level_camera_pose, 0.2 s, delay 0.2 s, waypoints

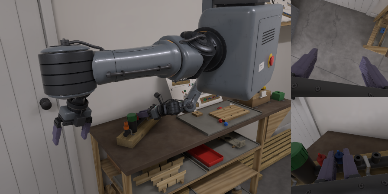R -54 584 1263, -86 32 40, 42 0 91, 19. L -285 423 746, -33 94 8, 73 21 65, 94. Base. Camera 692, -2 36 93, 100 5 0
R487646566414532540542500591019 L429606437467594508573521565094 B500500500

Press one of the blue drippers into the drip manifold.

R487646566415533540542500591028
